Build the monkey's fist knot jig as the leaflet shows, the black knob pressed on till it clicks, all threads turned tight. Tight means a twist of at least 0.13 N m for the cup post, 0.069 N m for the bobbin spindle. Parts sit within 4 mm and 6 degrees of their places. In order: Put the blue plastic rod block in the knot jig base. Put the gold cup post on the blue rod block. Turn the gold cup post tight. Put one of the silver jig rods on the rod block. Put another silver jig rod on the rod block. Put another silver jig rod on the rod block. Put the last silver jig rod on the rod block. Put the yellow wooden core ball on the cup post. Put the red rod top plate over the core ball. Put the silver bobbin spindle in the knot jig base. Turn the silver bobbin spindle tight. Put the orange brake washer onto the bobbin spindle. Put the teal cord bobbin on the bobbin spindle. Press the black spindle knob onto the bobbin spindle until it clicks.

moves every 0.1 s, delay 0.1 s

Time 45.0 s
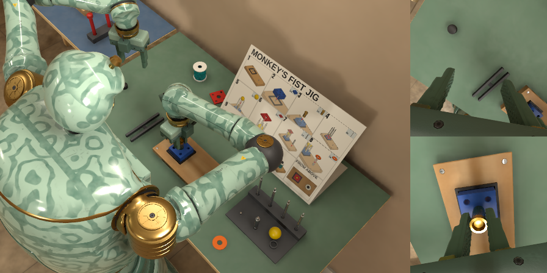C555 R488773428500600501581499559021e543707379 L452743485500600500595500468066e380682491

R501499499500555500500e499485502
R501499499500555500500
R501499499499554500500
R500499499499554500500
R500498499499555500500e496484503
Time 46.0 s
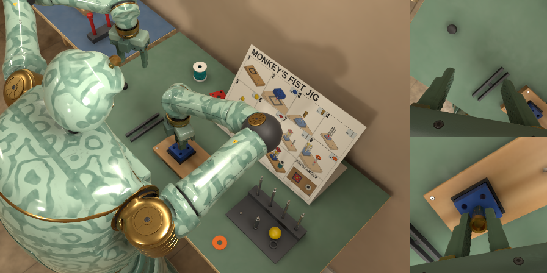C555 R489773428500600501539500408021e540691382 L452743485500600500595500468066e380681491

hold
R500498499500500500500
hold
R500498499500500500513
hold
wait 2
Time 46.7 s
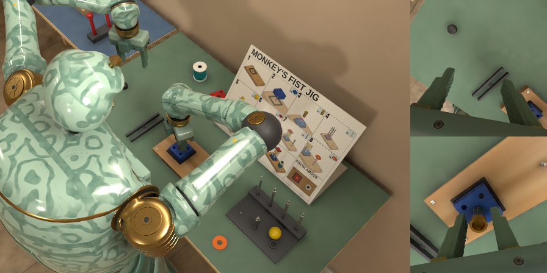C555 R489773427500600501537501407034e540691382 L452743485500600500595500468066e380681491

R499500500500494500500
R499500500500483500500
R500500499500469500500
R500500499500456500500e505517497
R500500500500448500500
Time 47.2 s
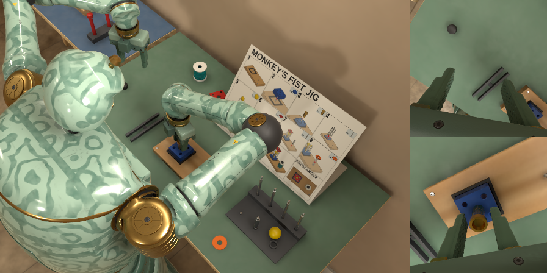C555 R489773427500600501566500425034e541695381 L452743485500600500595500468066e380681491

R500500500500445500500
R500499500500445500500
R500500499501445500500
R500500499501445500500
R500500499500445500500
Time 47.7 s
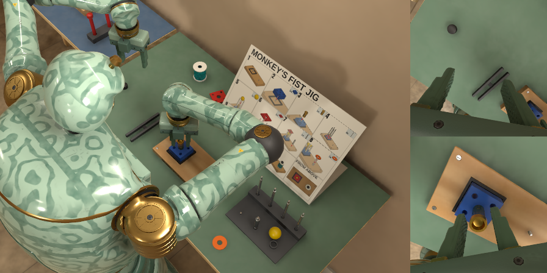C555 R489773428500600501599500517034e543704380 L452743485500600500595500468066e380682491

R500500500500446500500e500518498
R499500500500446500500
R500500500500445500500
R500500500500445500500
R500499500501445500500e499517497
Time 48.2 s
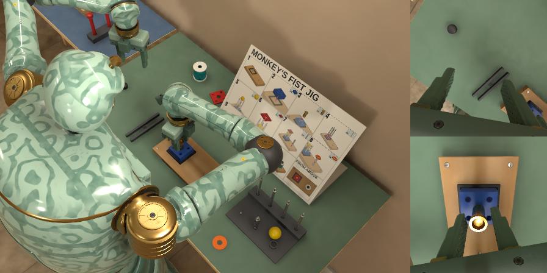C555 R489772428500600500537500593034e543712379 L452743485500600500595500468066e380682491

R500500499501445500500
R500500499500445500500
R500500500500445500500
R499499500500445500500e497518498
R499500499500445500500
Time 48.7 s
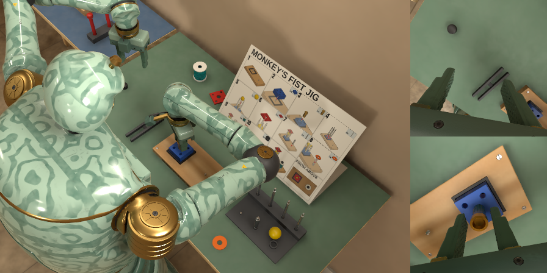C555 R489772428501600500440500580034e542721377 L452743485500600500595500468066e380682491

R499500499500446501500
R500500500500446501500
R500500500500445500500e494517497
R500500500500445500500
R499500500500445501500
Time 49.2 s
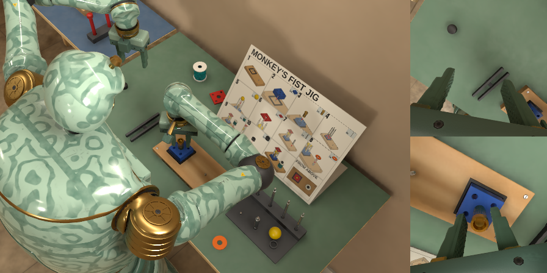C555 R489772428501600500401501490034e539730376 L452743485500600500595500468066e380681491

R499500500500445501500
R500500499500451501500e493517498
R500500499500462500500
R500500500501476500466
hold
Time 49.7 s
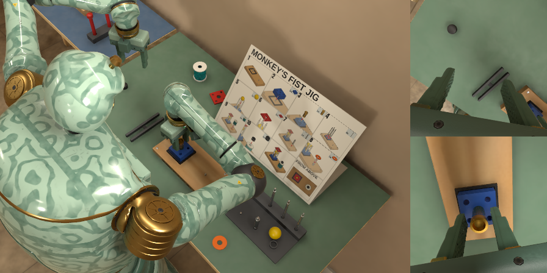C555 R489772429501600501442501418034e536737375 L452743485500600500595500468066e380682491

R500499499500498500500
hold
R500499500500506500500
R500499500500517500500
R500499500500532499500
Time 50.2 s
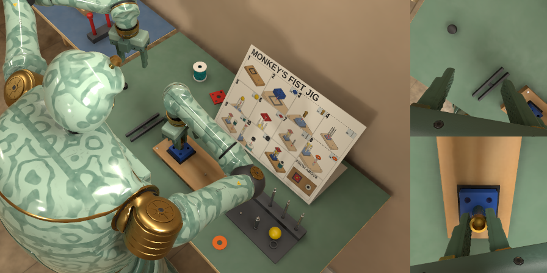C555 R488772428500600501441501419021e536736375 L452743485500600500595500468066e380682491

R500499500500545499500e506487502
R500499500500552499500
R501499500500554499500
R501499500500555499500e506483502
R501499500500555499500
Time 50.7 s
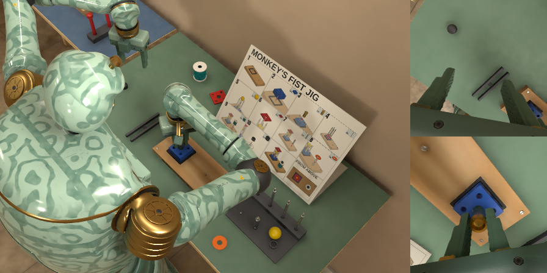C555 R488772428500600501400500494021e540728376 L452743485500600500595500468066e380682491

R501499500500555499500
R501499499499555499500
R501499499499555499500e504484503
R501499499499555499500
R501499499500555499500
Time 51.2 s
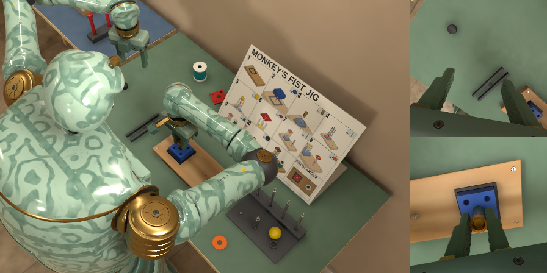C555 R488772428500600501443499582021e542719377 L452743485500600500595500468066e380682491

R501499499500555499500e501483503
R501499499499555499500
R501499499499555499500
R501499499499555499500e500484504
R501499499499555500500
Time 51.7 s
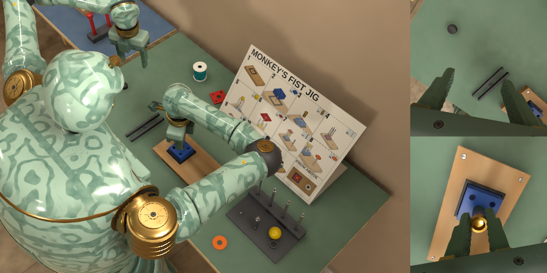C555 R488773428500600501541499591021e543710379 L452743485500600500595500468066e380681491

R500499499500555500500
R500499499500554500500
R500499499499554500500
R500499499499555500500e498485503
R500499499500555500500
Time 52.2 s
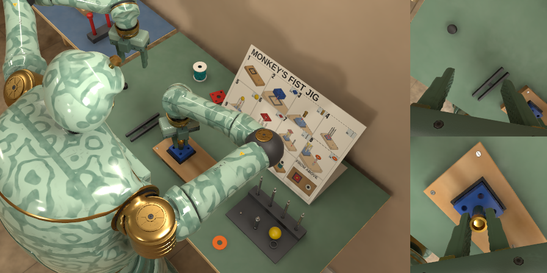C555 R488773428500600501599500513021e542702380 L452743485500600500595500468066e380681491

R500499499500555500500
R500499499499555500500
R500499499499555500500
R500499499500549500500e496487503
R500499499500538500500
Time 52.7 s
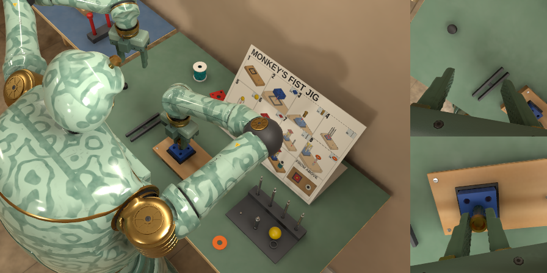C555 R489773428500600501563501422021e540693382 L452743485500600500595500468066e380682491

R500499499500524500500
hold
R500499499500502500500
hold
hold
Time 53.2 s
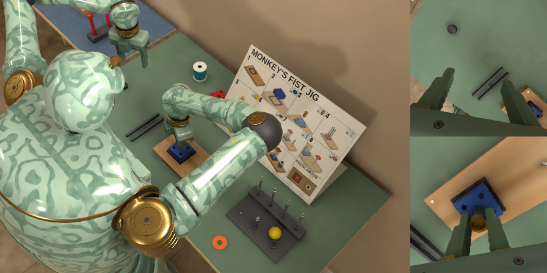C555 R489773428500600501537501407021e540691382 L452743485500600500595500468066e380682491

R500499499500500500513
hold
hold
hold
R500499500500494499500
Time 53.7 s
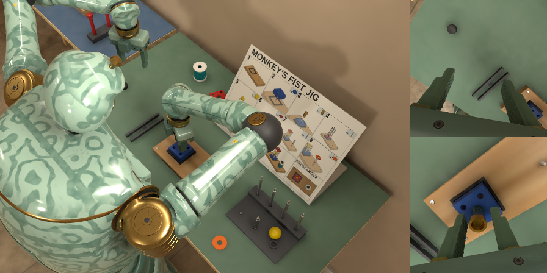C555 R489773427500600501537501407034e540691382 L452743485500600500595500468066e380682491

R500499500500483499500
R499500500500469500500
R500500500500455500500
R500500499500448500500
R500500499500446500500
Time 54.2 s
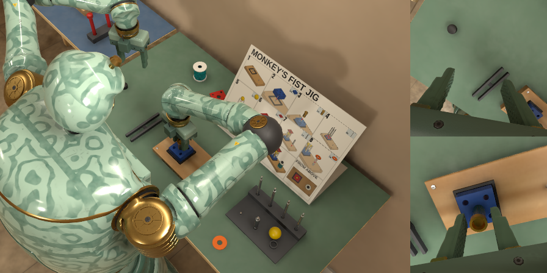C555 R489773428500600501579500439034e541696381 L452743485500600500595500468066e380682491

R500500500500445500500e503519497
R500499500500445500500
R500500499500445500500
R500500499500445500500
R500500500500445500500e501519497
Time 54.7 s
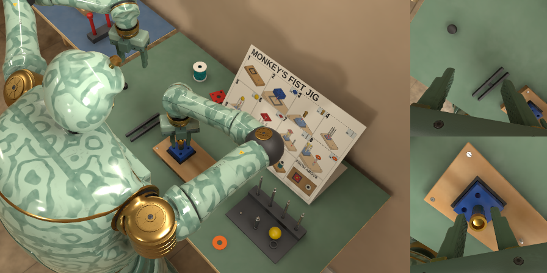C555 R489773428500600500593500536034e543705380 L452743485500600500595500468066e380682491

R499500500500445500500
R499500500501445500500
R500500500501445500500
R500499499500445500500
R500499499500446500500
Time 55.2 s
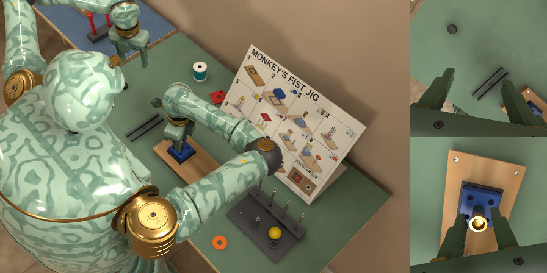C555 R489772428500600501517499599034e543714378 L452743485500600500595500468066e380681491

R500500500500446500500e498518498
R500500500500445500500
R499500500500445500500
R499500500501445501500
R499500499500445501500e496518496
